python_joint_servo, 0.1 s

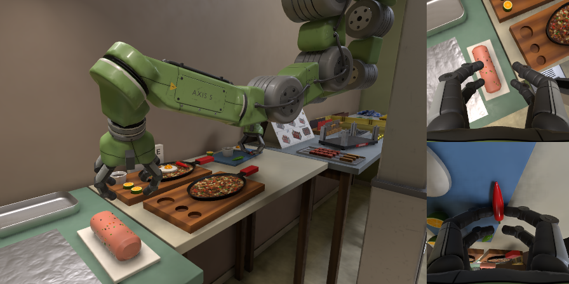R joints 10 5 52 27 159 118 -73, 512 -194 19, -15 35 -93, -92 -38 0, 13, tips 18 -13 132, 18 16 131, -18 14 131, -18 -14 131. L joints 78 -16 72 49 85 -140 50, 285 552 150, 45 -21 -86, -43 -90 0, 49, tips 18 33 147, 18 -33 147, -18 -33 147, -18 33 146. Torso joints 826. Base. Camera -191 801 365, 67 -70 -23, -72 -69 1
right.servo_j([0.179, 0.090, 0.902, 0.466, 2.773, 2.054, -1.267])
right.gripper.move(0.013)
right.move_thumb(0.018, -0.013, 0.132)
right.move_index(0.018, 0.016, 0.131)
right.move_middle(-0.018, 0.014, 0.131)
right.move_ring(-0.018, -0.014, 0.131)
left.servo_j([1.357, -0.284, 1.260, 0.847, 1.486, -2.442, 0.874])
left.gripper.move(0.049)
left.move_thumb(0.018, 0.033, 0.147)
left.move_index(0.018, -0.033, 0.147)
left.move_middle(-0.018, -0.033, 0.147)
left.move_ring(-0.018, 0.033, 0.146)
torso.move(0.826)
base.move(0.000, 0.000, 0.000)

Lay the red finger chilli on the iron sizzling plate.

right.gripper.move(0.000)
right.move_thumb(0.018, -0.013, 0.130)
right.move_index(0.018, 0.012, 0.129)
right.move_middle(-0.018, 0.012, 0.129)
right.move_ring(-0.018, -0.012, 0.129)
left.move_thumb(0.018, 0.032, 0.147)
left.move_middle(-0.018, -0.033, 0.146)
left.move_ring(-0.018, 0.033, 0.147)
